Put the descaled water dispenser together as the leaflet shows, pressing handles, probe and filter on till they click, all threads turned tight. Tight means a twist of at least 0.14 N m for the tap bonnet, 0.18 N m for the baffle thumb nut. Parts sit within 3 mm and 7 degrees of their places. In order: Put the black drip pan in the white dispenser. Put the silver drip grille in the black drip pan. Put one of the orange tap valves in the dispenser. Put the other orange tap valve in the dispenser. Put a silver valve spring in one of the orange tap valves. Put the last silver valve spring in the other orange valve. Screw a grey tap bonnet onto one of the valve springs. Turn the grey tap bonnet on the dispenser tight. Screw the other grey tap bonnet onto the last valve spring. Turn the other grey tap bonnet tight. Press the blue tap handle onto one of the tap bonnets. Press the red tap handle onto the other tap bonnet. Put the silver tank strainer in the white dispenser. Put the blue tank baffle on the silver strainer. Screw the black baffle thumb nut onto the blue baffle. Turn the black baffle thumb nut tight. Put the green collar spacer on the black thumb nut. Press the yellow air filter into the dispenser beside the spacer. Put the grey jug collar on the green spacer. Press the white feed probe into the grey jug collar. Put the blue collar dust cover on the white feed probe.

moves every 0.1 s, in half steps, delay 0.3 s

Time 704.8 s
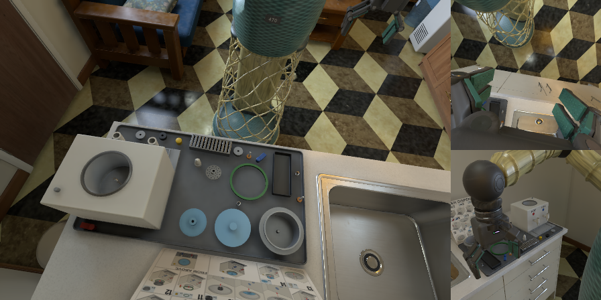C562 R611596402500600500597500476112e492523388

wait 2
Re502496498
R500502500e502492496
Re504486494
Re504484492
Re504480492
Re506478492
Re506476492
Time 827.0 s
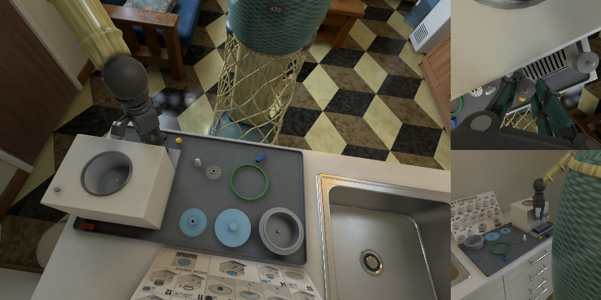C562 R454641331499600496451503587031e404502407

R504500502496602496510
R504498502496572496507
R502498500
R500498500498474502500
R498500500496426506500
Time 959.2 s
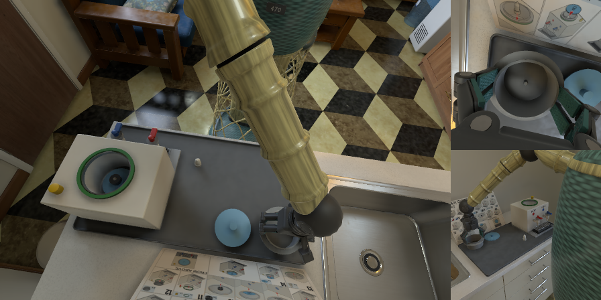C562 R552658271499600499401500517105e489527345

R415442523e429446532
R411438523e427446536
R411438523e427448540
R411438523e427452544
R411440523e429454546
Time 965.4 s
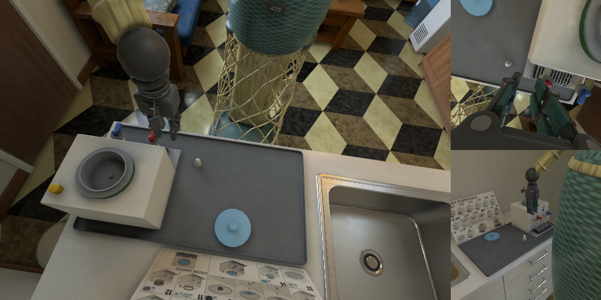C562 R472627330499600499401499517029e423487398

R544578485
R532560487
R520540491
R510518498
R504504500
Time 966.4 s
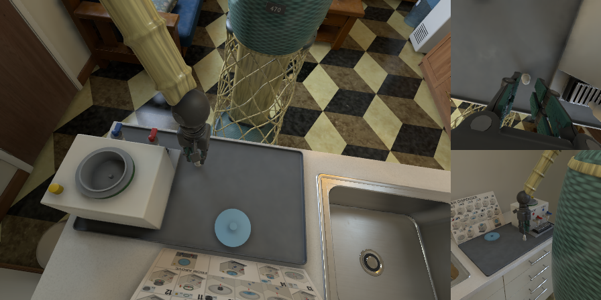C562 R487654326500600499401500517030e437499376

R500530500
R500528500
R500528500
R500526500
R502522502
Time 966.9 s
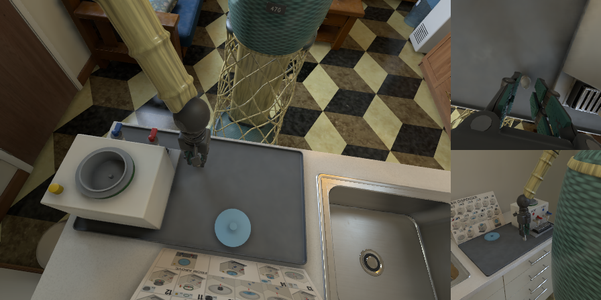C562 R487662326500600500401500517029e440503371

R502512500
R500504500
hold
R500500500500502500471
hold
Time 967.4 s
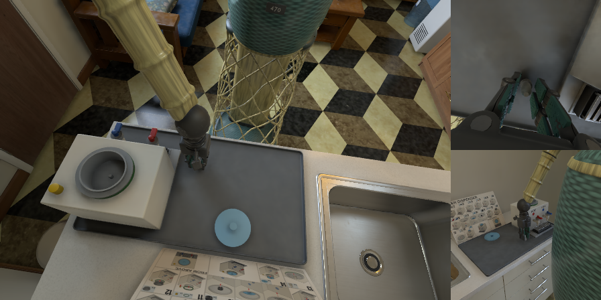C562 R487667326500600499401500517029e442506368

R500498500500500500500
hold
hold
hold
R500480500
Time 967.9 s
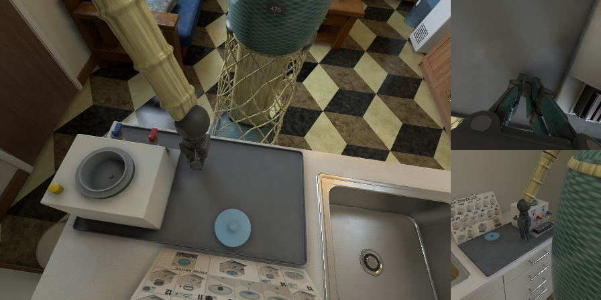C562 R487667326500600499402500517013e441506368

R500456496
R496430484
R491416474
R487406466
R485406466
R483404464
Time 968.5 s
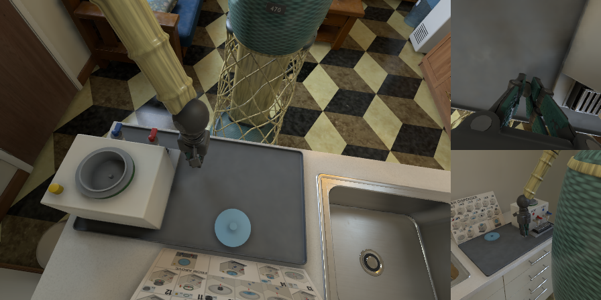C562 R487658325500600499402500517013e438502373

R479404465e475470545
R473406465e477474543
R465412463e475480541
R451420463e471488541
R435432466e467496537
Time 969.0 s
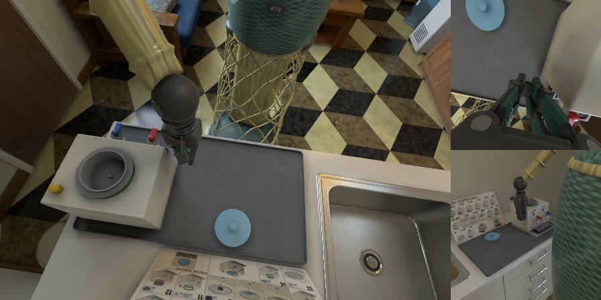C562 R481630314500600499402500517013e428491389

R421448468e461504535
R411462473e461510531
R405476473e463518527
R403486475e465522521
R405496479e466524517
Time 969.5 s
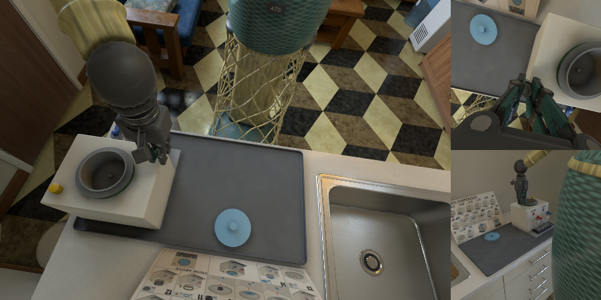C562 R464611305500600499402500518013e418491399

R413504481e470524513
R434512486e480522505
R460520491e488518498
R484538496e494518490
R498552498e497522482
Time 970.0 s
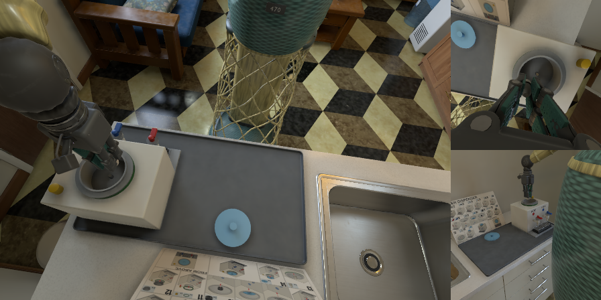C562 R439609299500600500402500518013e409498403

R502550498e500518484
R500540500e500514488
R500522502e500508494
Re500502500
hold
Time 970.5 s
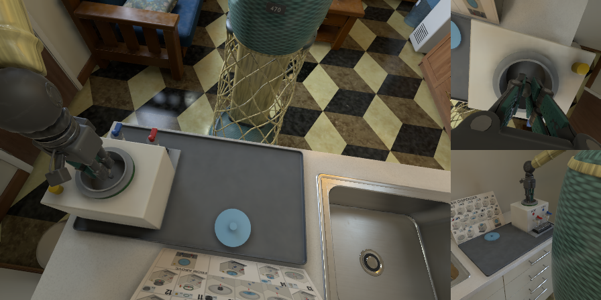C562 R435620298499600500402499518013e408503399

hold
R504506500
R502514500
R502514500
R502510498
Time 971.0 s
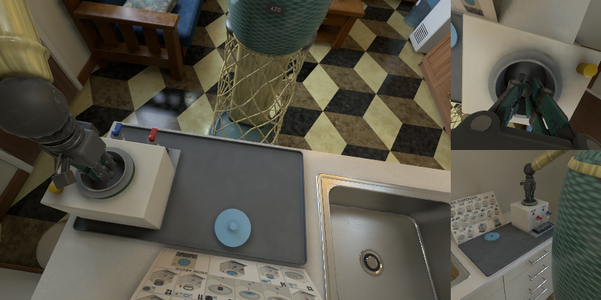C562 R435622298499600499402500518013e408504399

R502506500
hold
hold
R500512500
R502522500
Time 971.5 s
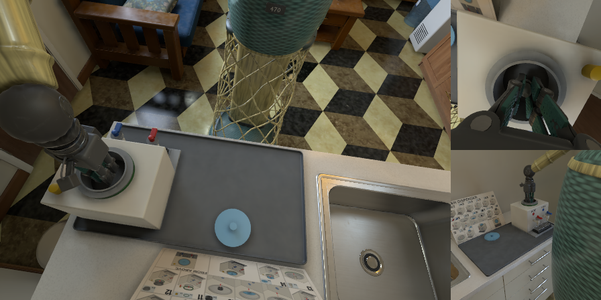C562 R435625298499600499402499518013e408505398

R502530500
R502534500
R500532500
hold
hold
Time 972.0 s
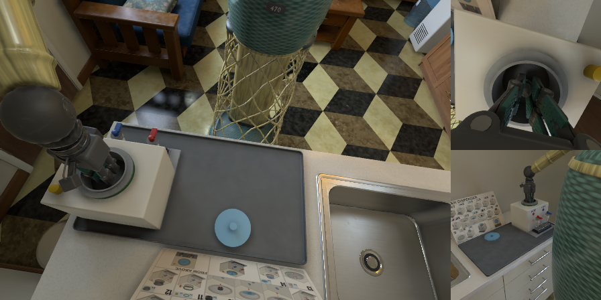C562 R435627298499600499402499518013e408506397

R500514500
R500504500
R502498502
R504494502
hold
R502494500
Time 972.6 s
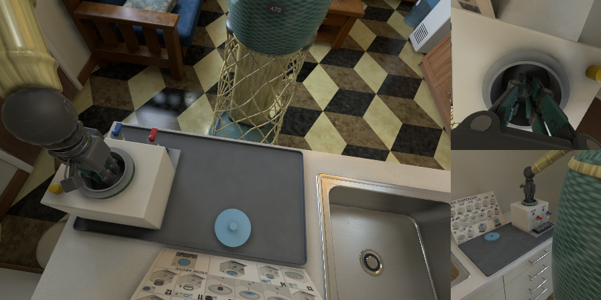C562 R435627298499600499402499517013e408506397

hold
hold
R500502500
R502504500500500500510
R502504500
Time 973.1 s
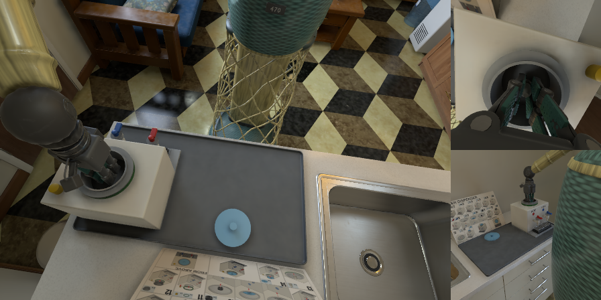C562 R436626298499600499402500518013e408506398

hold
hold
hold
hold
R502478502
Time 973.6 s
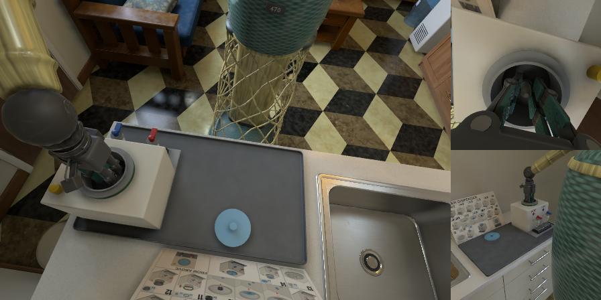C562 R435627298499600499402500518023e408506397

R502454502
R502438500
R504438500500500500510
R516454496
R534476491
R559494482e533484471
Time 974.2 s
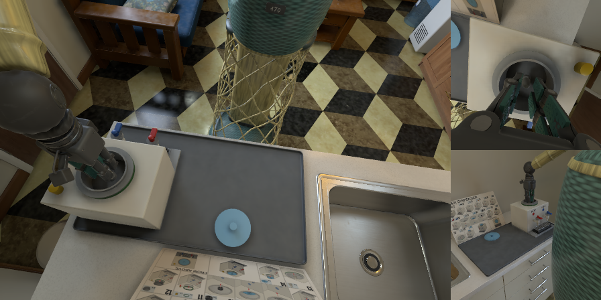C562 R436615298500600499402500518026e408501402

R583502475
R599512473
R603520473
R601526473
R597532471
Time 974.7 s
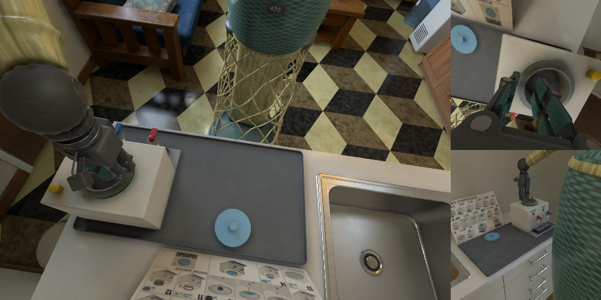C562 R453614293499600499402499518033e418498393

R595542473
R591548471e562518440
R585556473
R583562473
R579568474
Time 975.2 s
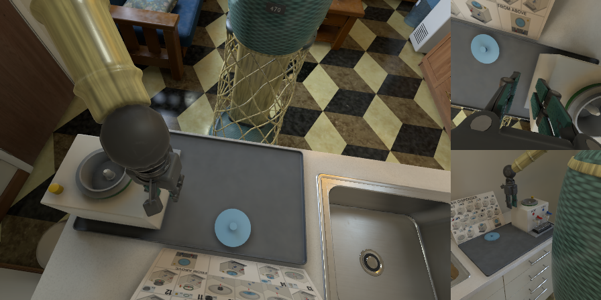C562 R480624286499600500402500518033e434501377

R577570474
R577570476
R577570476
R571568476
R565562478e561544458
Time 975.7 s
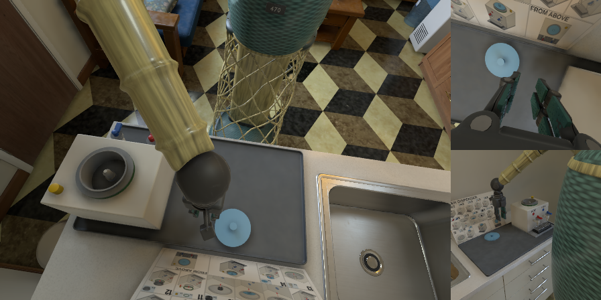C562 R500640279500600500402500517033e447510364

R549548483498500500500
R534532489
R514514496
hold
R498498500
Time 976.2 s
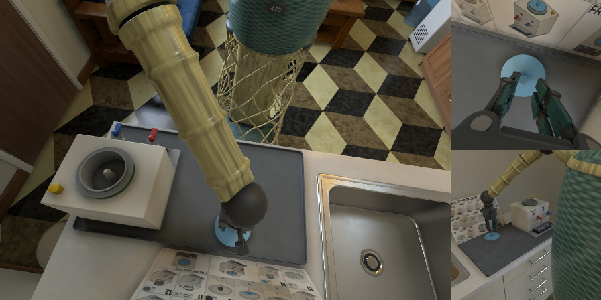C562 R517657274500600500402500517033e464524351

hold
R502502500
R500514500
R498528502
R498532502
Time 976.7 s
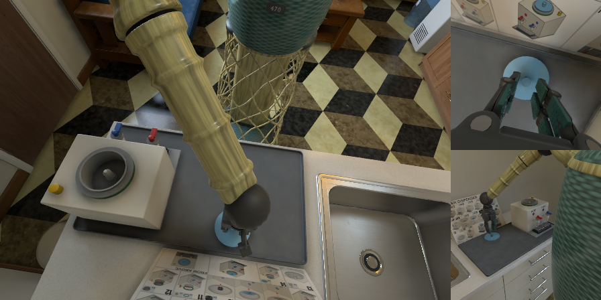C562 R518658273500600499402500517033e464524351

R500530500
R502526500
R502520500
R500510500
hold
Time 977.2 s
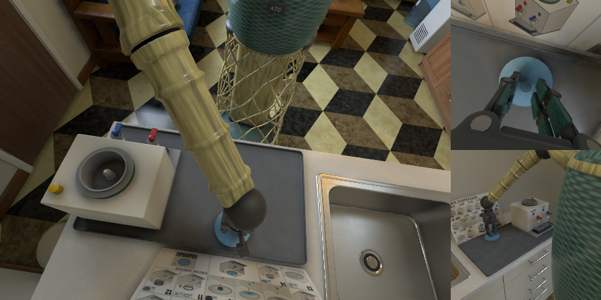C562 R518666274500600499402500517033e465530349

hold
R502500500500500500467
hold
R500500500
hold
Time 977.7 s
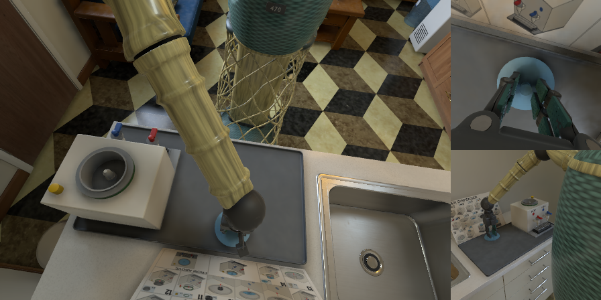C562 R518667273500600499402500517030e465530348

hold
hold
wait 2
R498478502
R492456504
R474438509
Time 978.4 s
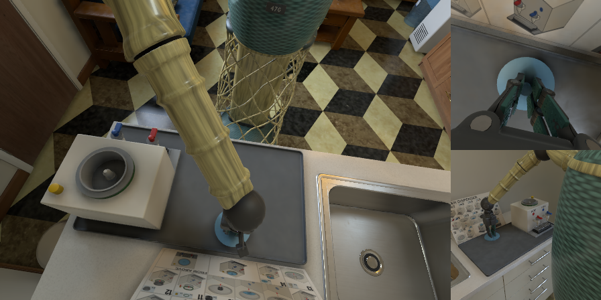C562 R518667273500600499402500517017e465531348

R457428517
R445420520e453440539
R441418522e451438545
R439416524e447444548
R439416524e446446552
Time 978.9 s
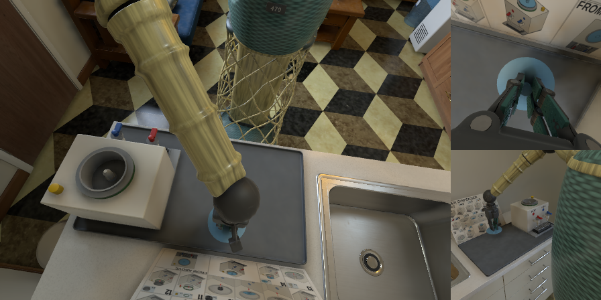C562 R509651276500600498402500517017e456518356

R437418522e448450554
R433420524e448454556
R429424524e446460558
R425430524e446464558
R419440524e444472558
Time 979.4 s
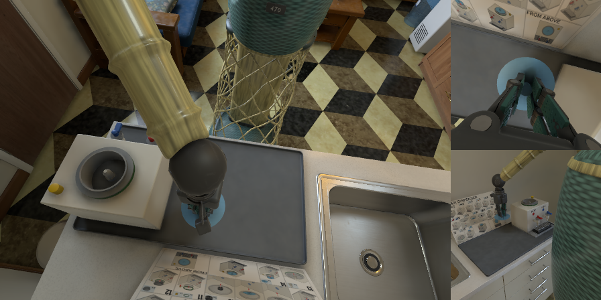C562 R492628283500600499402500517017e442503370

R413450527e444480558
R405462527e442488558
R401472527e442494558
R401482529e444502554
R401490527e448506552
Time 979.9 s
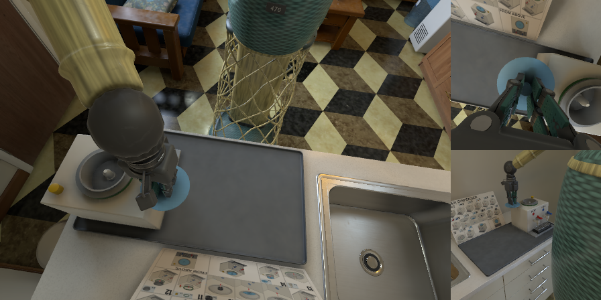C562 R468613290500600499402500518017e426496387

R405496525e451508547
R413500525e457510541
R433500518e469508531
R456500511e481506521
R482500505e492504508
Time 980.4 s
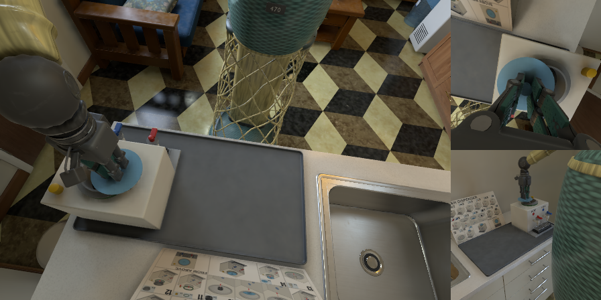C562 R442610297500600499402500518017e411498400

Re498500502
hold
R502498500
R500502502
R500510500
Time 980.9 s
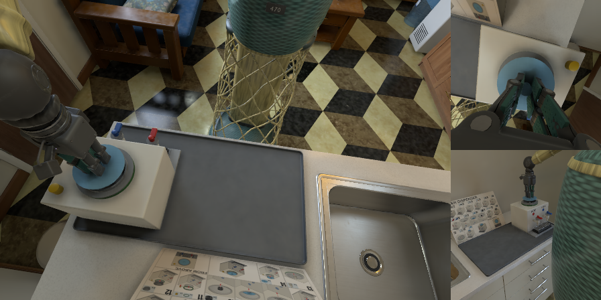C562 R435610298499600499402499518017e408499403

R502518498
R502518498
R502514500
R502510502
R502508502500500500515
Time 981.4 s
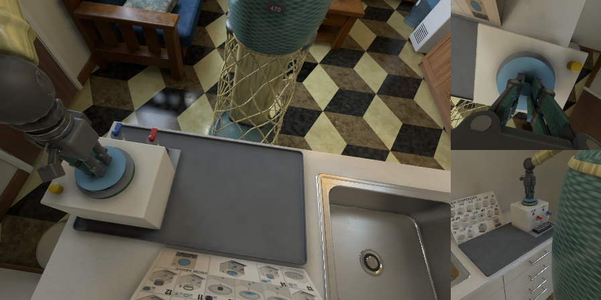C562 R435614298499600499402499518017e408500402

R500506500
hold
hold
hold
hold
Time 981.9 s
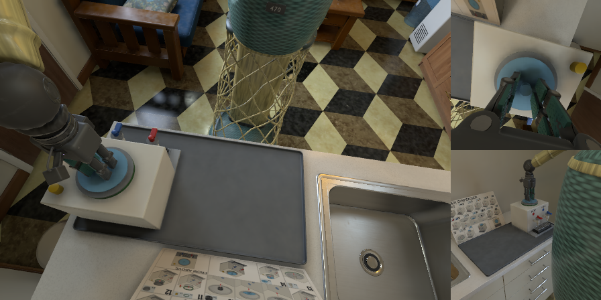C562 R435616298499600499402500518032e408501401

R502480500
R502462500
R502450506
R504448514500500500540
R507452532500500500540
R510458552500500500540
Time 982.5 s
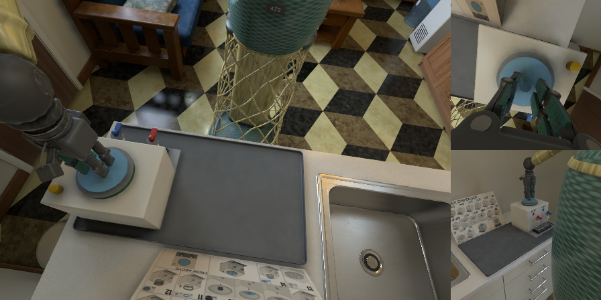C562 R435609298499600499402500518032e408499404

R510456570500500500540
R512452578502500500540e486466572
R512454576502500500540e488470570
R512460568502500500540e488476564
R508470550502500500540e490484550
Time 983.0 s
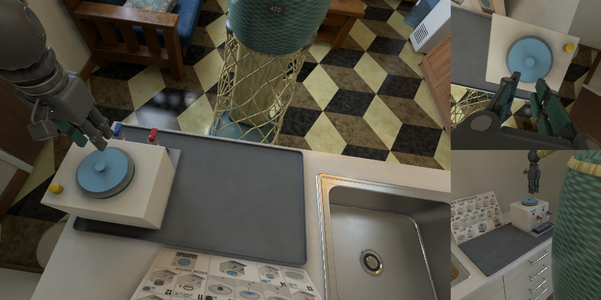C562 R437597313499600499402500518032e405491419

R505480532502500500519e493492532
R502490516e496496514
Re500498504
hold
hold
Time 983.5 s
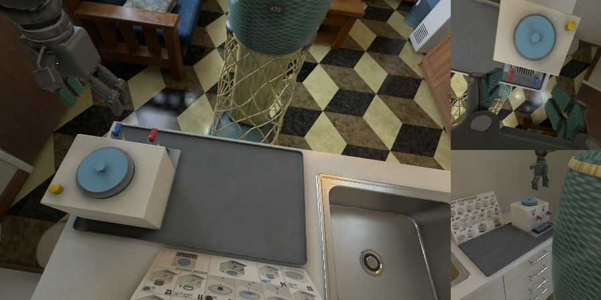C562 R439590325499600499402499518090e402487431

hold
hold
hold
hold
R502500500
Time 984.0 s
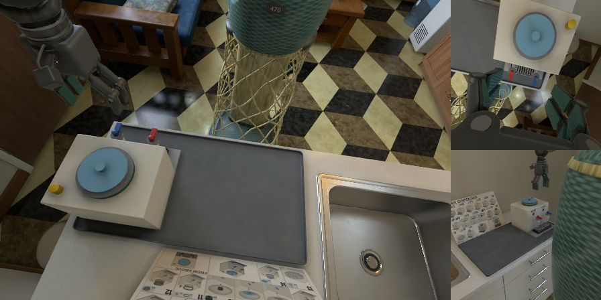C562 R439590325499600500402499518090e402487431

hold
hold
hold
hold
hold
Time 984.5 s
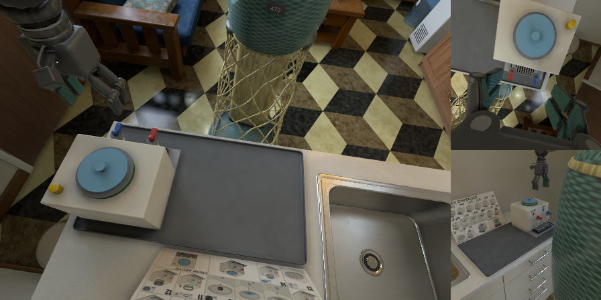C562 R439590325499600500402499518090e402487431

done
